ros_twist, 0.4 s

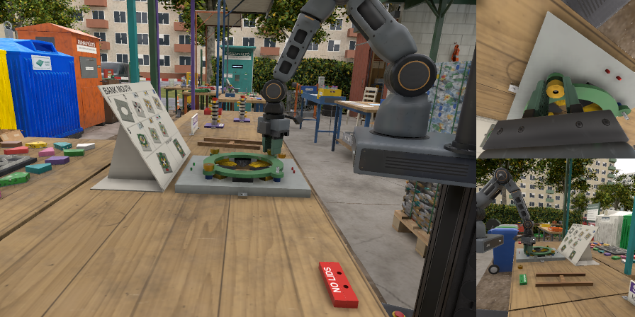R 428 27 68, -1 0 -100, -85 53 1, 27. Base. Camera 222 1007 302, 30 -92 -26, -95 -32 3

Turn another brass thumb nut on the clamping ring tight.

twist: {linear: {x: 0.000, y: 0.000, z: 0.000}, angular: {x: 0.02, y: 0.00, z: -1.37}}
gripper: {position: 0.038}
cmd_vel: {linear: {x: 0.000, y: 0.000}, angular: {z: 0.000}}
